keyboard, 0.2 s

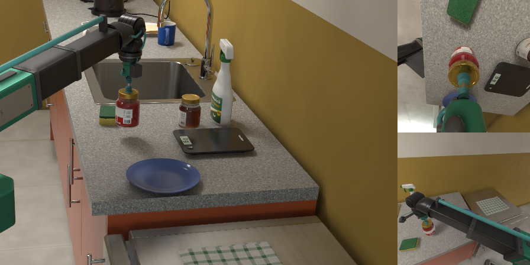R -158 680 1850, 0 100 0, 74 0 68, 0. Camera 831, 3 40 92, 100 -7 0

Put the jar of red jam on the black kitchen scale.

> d42 r4 s11 e3
